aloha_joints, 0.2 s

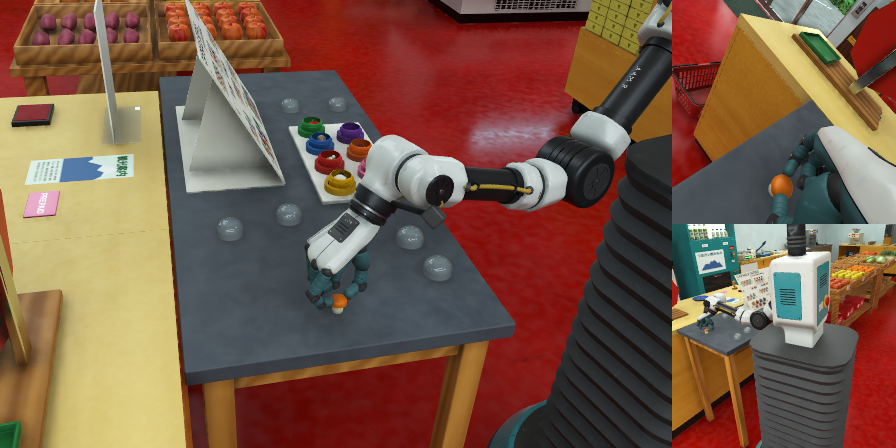R joints 41 -8 67 -1 -68 -7, 655 -147 845, 1 1 -100, 98 17 1, 11, tips 18 28 107, 18 64 108, 6 44 70, -10 40 62, -21 40 57. Torso joints 341. Base. Camera 1009 501 1463, -39 -74 -55, -90 44 5
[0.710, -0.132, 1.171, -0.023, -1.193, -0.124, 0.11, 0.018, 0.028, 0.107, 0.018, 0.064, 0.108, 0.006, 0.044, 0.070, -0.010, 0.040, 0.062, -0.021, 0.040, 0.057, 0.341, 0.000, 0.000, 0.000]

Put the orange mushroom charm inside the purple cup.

[0.684, -0.129, 1.296, -0.113, -1.292, 0.003, 0.00, 0.018, 0.032, 0.105, 0.019, 0.057, 0.105, 0.006, 0.044, 0.069, -0.010, 0.040, 0.061, -0.020, 0.040, 0.055, 0.341, 0.000, 0.000, 0.000]
